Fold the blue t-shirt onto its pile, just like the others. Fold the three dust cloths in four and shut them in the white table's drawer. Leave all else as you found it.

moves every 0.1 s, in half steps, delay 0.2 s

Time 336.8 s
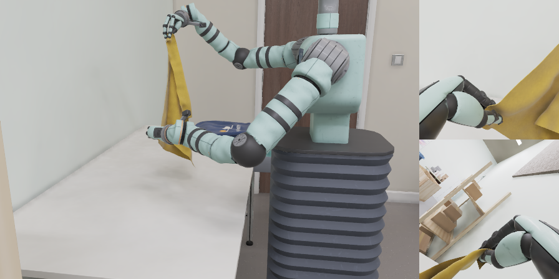C515 R462498621472581449467441426000t511535604i518538604m503538605e536520676 L454582585496543590599514497000t513469606i518458606m503461605e525567487

R508524529506494502500 L497466458473508514500
R508528529506494502500 L499464458471508512500
R508528527506494502500 L499464460471506512500
R506530528506494500500 L499462462473506514500
R506532526506492502500 L497460464473508514500
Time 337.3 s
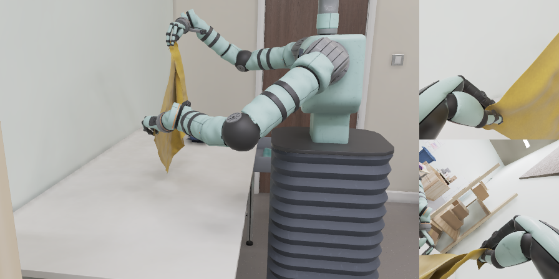C515 R464505630473583451473444422000t511535604i518538604m503539605e539523679 L453575572495565576596524486000t513469606i518458606m503461605e519551474

R508534521506494502500 L497458466473508512500i495529481
R505536520506494502500 L500456468473506512500
R505538518506494502500 L502456472471506514500
R507540516504494502500 L502456474471508514500
R507540514504494502500 L500454476473508512500
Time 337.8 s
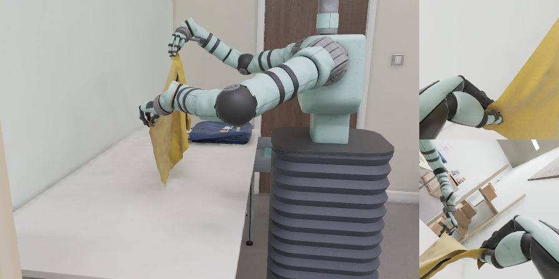C515 R465516637475585453478448417000t511535604i518538604m503539605e541527680 L451565562489582556591530473000t514469606i518458606m503461605e515534467

R505542512506494502500 L500452478473506512500
R503542508506494502500 L503452480471506514500
R502542506506494502500 L503452484473506512500e494444500
R504542504506494502500 L503452486475506512500
R504536502506494502500 L503456490477506512500
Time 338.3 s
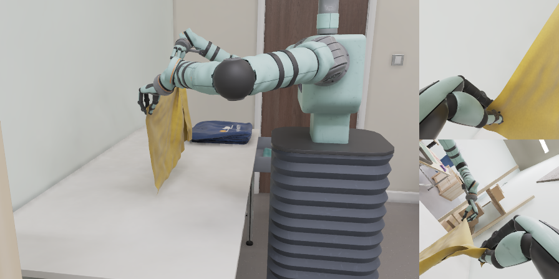C515 R466528641476586456484451414000t511535604i518538604m503539605e543532680 L451553555481592533585533459000t514469606i518458606m503462605e514519464

R504532500504494500500 L503464492479506510500
R502526500504496500500 L504470494482504507500
R502518500 L502476494486502507500
R502510500502498502500 L502482496492502505500
R502504500 L504488496496502502500
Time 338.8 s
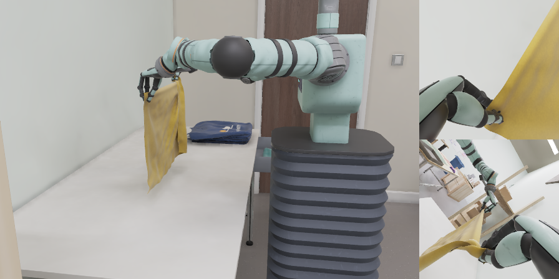C515 R466539641477588458489455411000t511535604i518538604m503539605e543536679 L451543552473595514580531448000t514469606i518458606m503462605e513509465

hold
L502498498
L502498498500500500500
hold
hold
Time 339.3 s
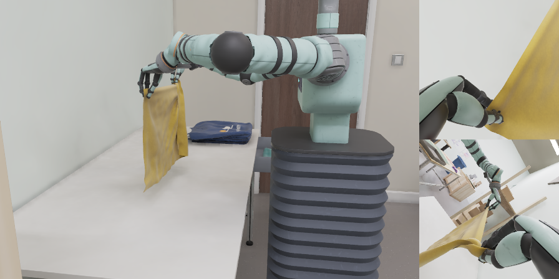C515 R466541641477588459490456411000t511535604i518539604m503539605e543537678 L451541551471595511578530446000t514469606i518458606m503462605e513507466

hold
Ri496475483
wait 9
R504496500500498502500 L500500498
R502496500502496502500
R500498500502494506500 L498500498
R500498498503490510500 L496502496502500502500
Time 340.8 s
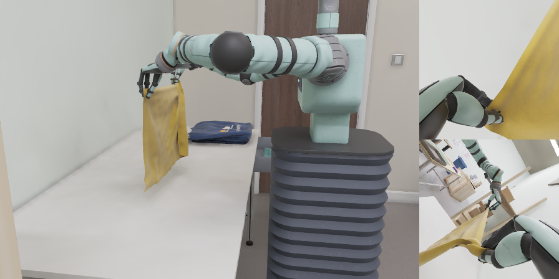C515 R466541641477588459491456411000t511535604i518539604m503538605e543537678 L451541551471595510578530445000t514469606i518458606m503462605e513507466

R498500496505486512500 L492502495
R496500494507482516500 L489502493502498504500
R494500494507478520500 L487504493
R494502494508476521500 L487506493502498504500
R494502494508476521500 L485506493502498504500
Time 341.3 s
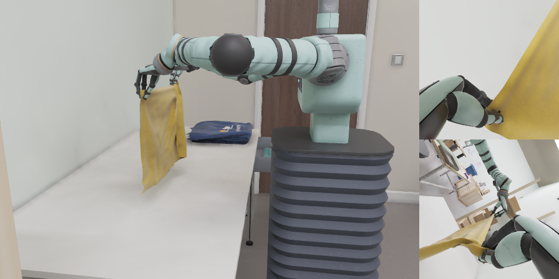C515 R464542640472587459508459409000t511535604i518539604m503538605e540536676 L448542550469594511578532446000t514469606i518457606m503462605e513508466

R495502492508476521500 L485506491502498504500
R496500494510476521500 L485504491502498504500
R496502494510476521500 L487504493502498504500
R494502494508476521500 L487504493502498504500
R494502494508478521500 L485506493504498504500
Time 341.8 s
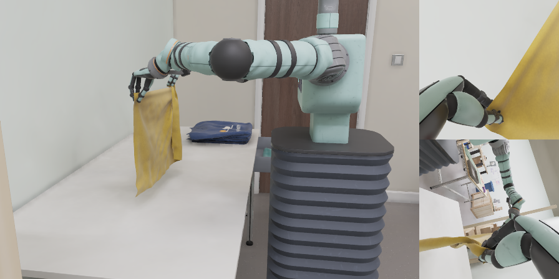C515 R461544638465583457536470412000t511535604i518539604m503538605e535534671 L444544549466593512578535448000t514469606i518457606m503462605e513510466

R494502494510478521500 L485506493
R494502494510476521500 L485504493502500504500
R496502494508476521500 L485504493502498506500
R496502494508476521500 L487504493
R494502494510476521500 L487504493502498504500
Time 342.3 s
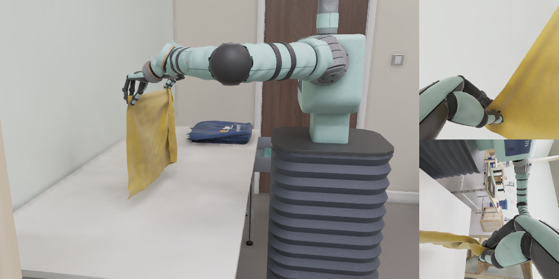C515 R458546636458578454560485421000t512535604i518539605m503538605e530531665 L439546547462592513577539450000t514469606i518457606m503462605e512513466

R494504494510476521500 L485504493504498504500
R494502494508476521500 L486506495504500504500
R496502494508478521500 L485506493502498504500
R496504494510478521500 L485504493502498504500
R496504496510476521500 L487504493502498504500
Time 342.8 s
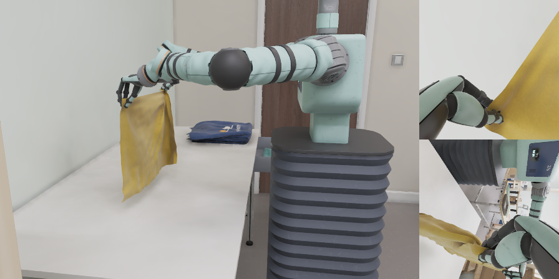C515 R455548634454572448577504437000t511536604i518539605m503538605e526526660 L435548546459590515577542452000t514469606i518458606m503462605e512515466

R496502494508476521500m502486491 L488504495502498506500
R496502494508478521500 L488504495
R496504494510478521500 L487506493502498504500
R494504496509476519500 L488504495502498504500
R496502496507478518500 L488502495502500504500
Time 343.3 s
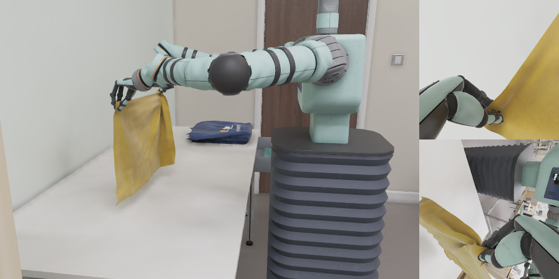C515 R453549633452566443586525457000t512536604i518539605m503538605e524524655 L430549544456588515576546454000t514469606i518458606m503462605e512518467

R498500494505482518500 L488502495502500504500
R498500496505486516500 L492502497
R502500498505488512500t507538474 L496500498502498502500
R504498500503492508500 L500498498
R504498500502496504500 L500498500500500502500
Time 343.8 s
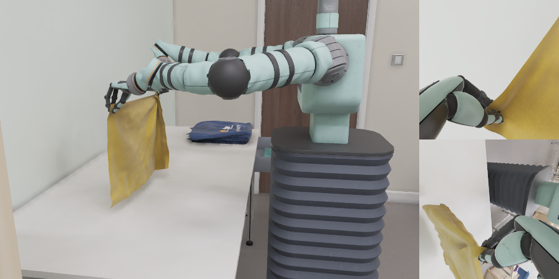C515 R450551631452562438588540473000t512536604i518539604m503538605e522520651 L426551543454587516575548455000t514469606i518458606m503462605e512520468

hold
hold
R506496502500500502500
L504496500
hold
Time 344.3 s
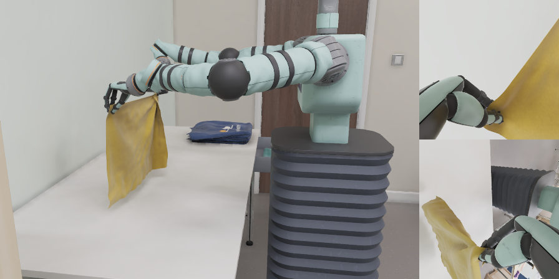C515 R450551631453562437587544478000t512536604i518539604m503538605e521520650 L426551542453587517575549456000t514469606i518458606m503462605e512521468

hold
hold
R508496499
R510496499 L504496502
hold
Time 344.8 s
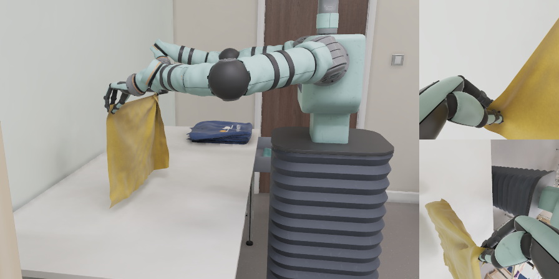C515 R450551631453561437587544478000t512536604i518539604m503538605e521520650 L426551542453587517575549456000t514469606i518458606m503462605e512521468

R508496501
hold
hold
hold
hold
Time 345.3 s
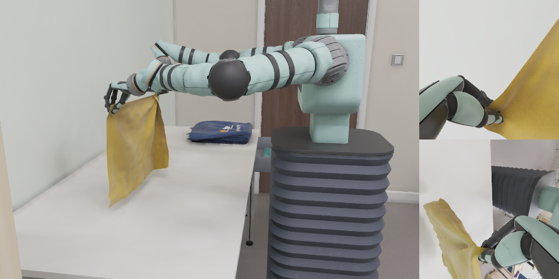C515 R450551631453561437587544478000t512536604i518539604m503538605e522521651 L426551543453587517575549456000t514469606i518458606m503462605e512521468

hold
hold
hold
hold
hold
hold
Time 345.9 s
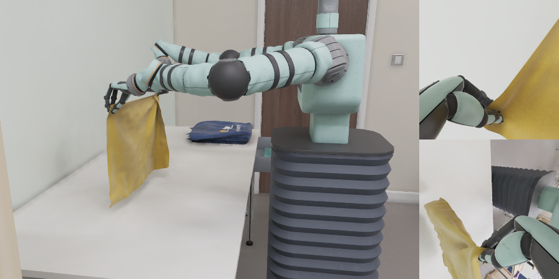C515 R450551631453561437587544478000t512536604i518539604m503538605e522521651 L426551543453587517575549456000t514469606i518458606m503462605e512521468

hold
R509500507 L505500508
R511504517 L507502518
R512508531 L510504531
R515512543 L513508543
R520514547 L516512547
R520518547 L515516545
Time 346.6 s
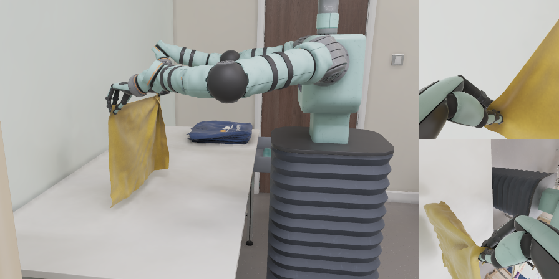C515 R451553635453561437587544478000t512536604i518539604m503538605e522522652 L427552546453587517575549456000t514469606i518458606m503462605e511523470

R519526541 L515524539e490518527
R518534529502498502500 L514530529e494522523
R519538507 L515532509
R519536487504498500500 L517532487
R518528469504496500500 L516526467
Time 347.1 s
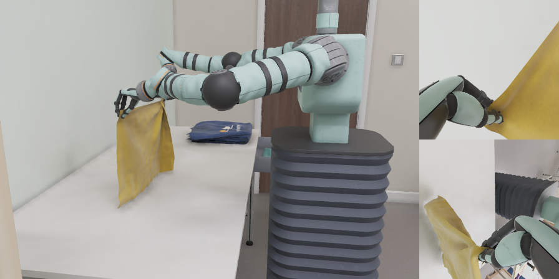C515 R455560646453561437587545478000t512536604i518539604m503538605e525524657 L430559558453587516575549456000t514469606i518458606m503462605e508529477

R517520455502494498500 L515520455
R518514451502494496500 L516516451
R519514452502494496500 L516514451
R521514454502494496500 L519516454
R523516458500496494500e508518499 L523518458498502498500
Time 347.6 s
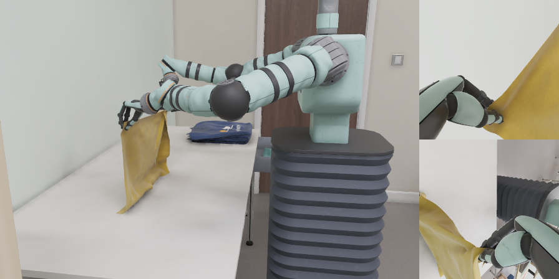C515 R458569638456564437588544483000t512536604i518539604m503538605e528537658 L434566549453586517575549456000t514469606i518458606m503462605e513533470

R527518462499496492500 L527520462
R527518464501496492500 L530522466498502498500
R530520466501498492500 L532524468498502496500
R532522468501498492500 L532526468498504496500
R532524472501496492500 L534528471498504498500
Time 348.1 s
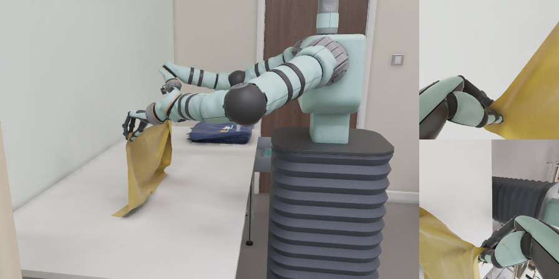C515 R464574627462567436591539487000t512536604i518539604m503537605e531543658 L439572539453587516575548454000t514469606i518458606m503462605e521534460

R530524476501496492500 L534528473498502498500
R533526480501498492500 L534530477498502498500e521506484
R535530481501500492500 L535532481498502498500e521506484
R533530484502500494500 L537532483498502498500
R533530486502500494500 L537532483498502498500
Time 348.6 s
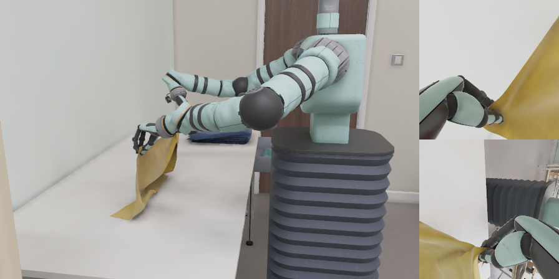C515 R473582619469571437594532490000t512536604i518539604m503537605e535550657 L449581530456589515575545451000t514469606i518458606m503462605e528535454

R533528486501500492500 L535534483498502498500
R533528486502498494500 L535534483498502498500
R533530484502498494500 L535532483498502498500
R533530484501500492500 L537532483498502498500
R533530486501500492500 L537534483498502498500
